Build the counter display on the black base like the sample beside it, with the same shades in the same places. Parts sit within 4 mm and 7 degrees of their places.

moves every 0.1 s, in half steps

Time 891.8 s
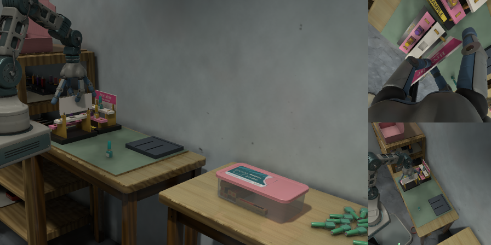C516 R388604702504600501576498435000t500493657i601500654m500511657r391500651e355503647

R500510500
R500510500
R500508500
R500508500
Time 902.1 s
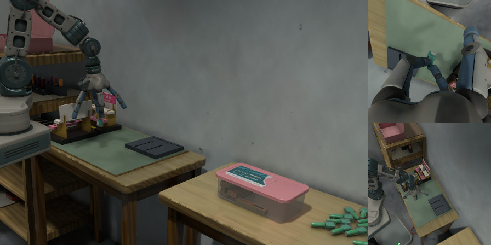C516 R421604663512599506463499593007t500488657i603500654m500515657r401500655e362497631

R440442572498562504500
R440444572498562504500i497500501
R440446572498562504500
R440446572499562502500i497500501
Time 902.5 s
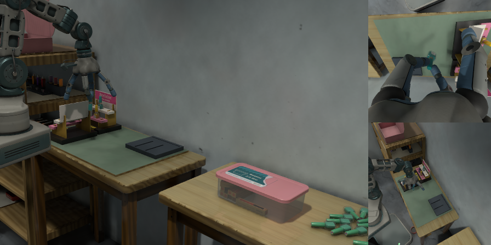C516 R408592678511599499507500600007t500488657i599500655m500515657r402500655e354497632

R440444572498562499500
R440446572498562499500
R439448574497564496500
R441466570497562496500e487518557
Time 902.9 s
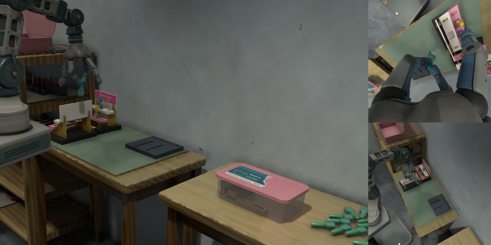C516 R395581693511599492550501586007t500488657i597500656m500515657r402500655e351499639

R442494569497558496500
R453526556497548496500
R469550540499534497500
R482562524501522498500
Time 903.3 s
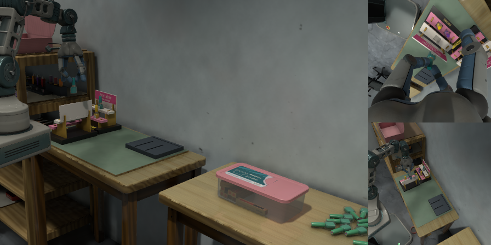C516 R385584704510599486577501564007t500488657i597500656m500515657r402500655e349504651

R490564515501514498500
R495562509
R497560505500504500500
R496554503
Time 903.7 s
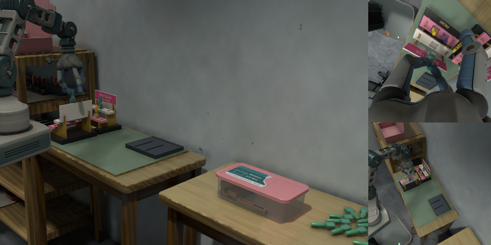C516 R383597707510598485582500558007t500488657i597500656m500515657r402500655e350508655

R499552502
R500544500503500499500
R500534500
R500522500
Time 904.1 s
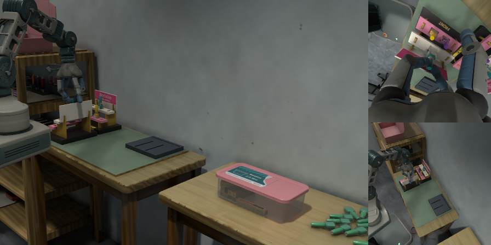C516 R383607707510598486582500557007t500488657i597500656m500515657r402500655e350510658

R500510500
R502502501
R501500498
hold
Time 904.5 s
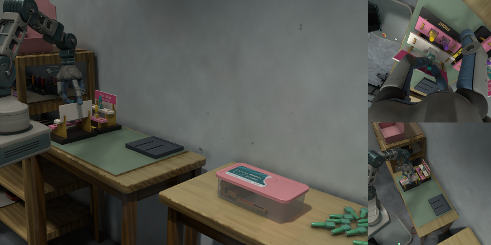C516 R383608707510599486582500557007t500488657i597500656m500515657r402500655e351510658

hold
hold
R498500499
R496504500
R496508500
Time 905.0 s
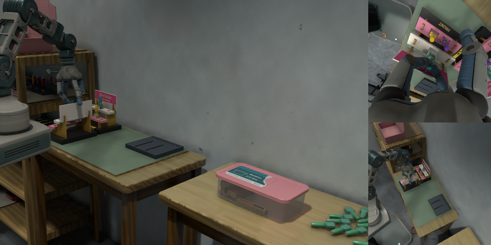C516 R382609707510599486582500557007t500488657i597500656m500515657r402500655e351510658

R498510499
R500510500
R500510500
R500512500
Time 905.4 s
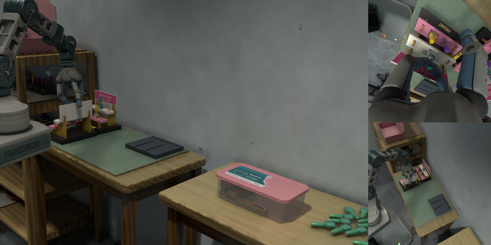C516 R382611707510599486582499557007t500488657i597500656m500515657r402500655e351511659

R501512498
R501510498
R500506500
hold
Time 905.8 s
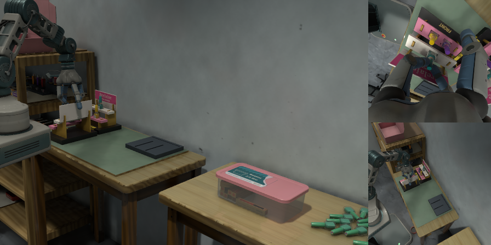C516 R382613707510599486582500557007t500489657i597500656m500515657r402500655e351512659

R500502500
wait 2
Rt500507496m500488494
R502500501t500502499m500496498
Rt500499500m500501500
R500500500t500497500m500503500
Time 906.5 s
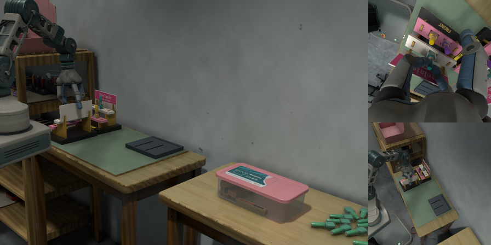C516 R382613707510599486582500557009t500487657i597500656m500516657r402500655e351512659

Rt500495500m500505500
Rt500490500i513500493m500508500r488500493
Rt500492500i515500492m500506500r485500491
Rt500496500i519500489m500502500r481500488
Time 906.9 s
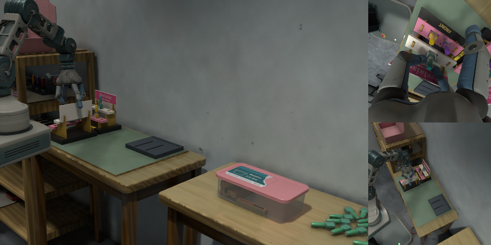C516 R382613707510599486582500557026t500478657i609500650m500523657r392500649e351512659

R500490500i516500489r485500490
R499478502i512500491r489500492
R502460501500502500500i508500493r493500494
R505444498501504498500r495500496e488488480
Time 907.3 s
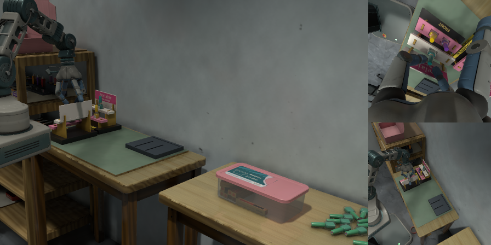C516 R382607707510599486582499557025t500478657i622500640m500522657r378500640e351510658

R519440485509506496500m500500501
R535446469517510493500
R554460456523514492500
R565474449526518489500
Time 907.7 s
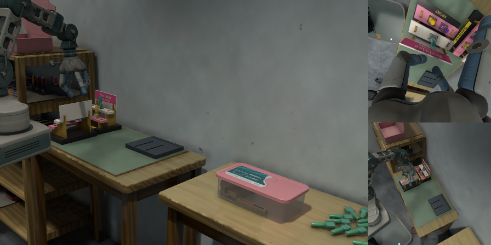C516 R391597701515599499586488549025t500478657i624500638m500522658r376500638e349504647

R566488445528518490500
R566494442530518491500
R568500442531518494500
R567502443531518494500
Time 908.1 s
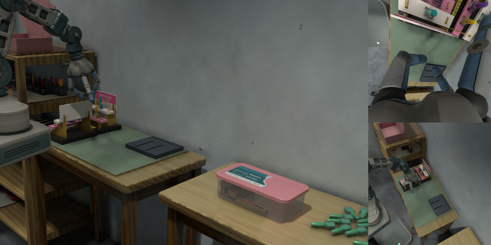C516 R404596691520597516590475535025t500478657i624500638m500522658r376500638e348499633

R567502443531518494500
R566502445531516494500
R560506448529514497500
R552508455524512497500
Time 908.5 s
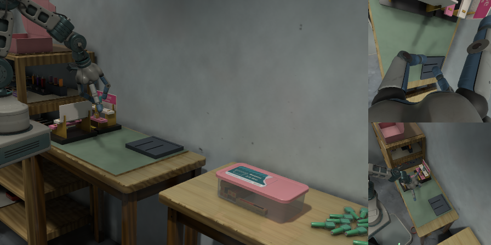C516 R417597680526590534593467518025t500478657i624500638m500522658r376500638e350498626

R540510469519510499500
R524512481512506500500
R512512491504504500500
R505506496
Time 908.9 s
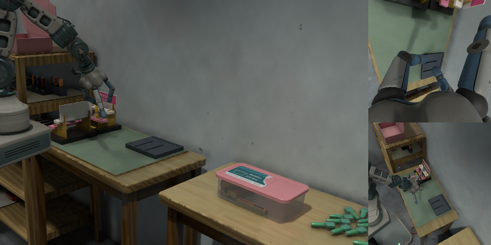C516 R423599676529587541593465510025t500478657i624500638m500522658r376500638e354498626

hold
hold
hold
hold
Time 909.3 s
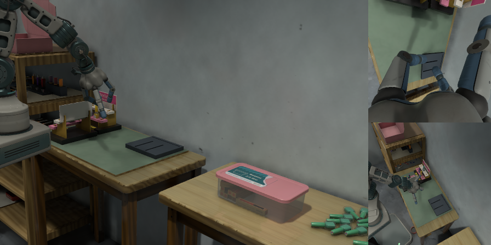C516 R424599675529587541593465509025t500478657i624500638m500522658r376500638e354498626

hold
hold
hold
hold
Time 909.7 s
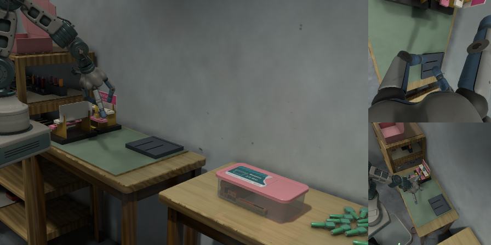C516 R423599675529587540593465509025t500478657i624500638m500522658r376500638e354498626

done
